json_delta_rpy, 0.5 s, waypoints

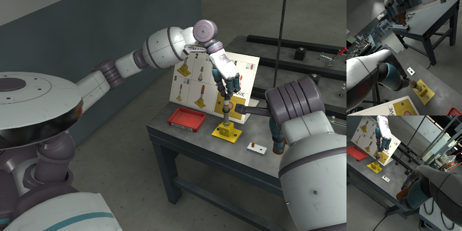R 664 -224 300, 0 0 -100, 90 44 0, 19, tips 22 38 153, 30 81 155, 6 75 155. L 793 111 220, 1 -1 -100, -2 100 -1, 0, tips 22 -45 154, 24 -73 156, 9 -54 93. Camera 199 -498 849, 38 67 -64, 80 -59 -14

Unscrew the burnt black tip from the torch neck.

{"right": {"position": {"x": -0.4, "y": 0.2, "z": 0.5}, "rotation": {"roll": 0.1, "pitch": 0.0, "yaw": 0.0}, "grip": 0.03, "thumb": {"thumb_x": 1.7, "thumb_y": 11.7, "thumb_z": -3.1}, "index": {"index_x": -0.5, "index_y": -10.5, "index_z": -2.9}, "middle": {"middle_x": 0.2, "middle_y": -1.1, "middle_z": -0.3}}, "left": {"position": {"x": -0.5, "y": 0.0, "z": -0.8}, "rotation": {"roll": 0.4, "pitch": 0.5, "yaw": -7.9}, "thumb": {"thumb_x": 1.6, "thumb_y": -18.5, "thumb_z": -6.4}, "index": {"index_x": 3.1, "index_y": 18.4, "index_z": -6.6}, "middle": {"middle_x": 0.0, "middle_y": 0.1, "middle_z": -5.7}}}
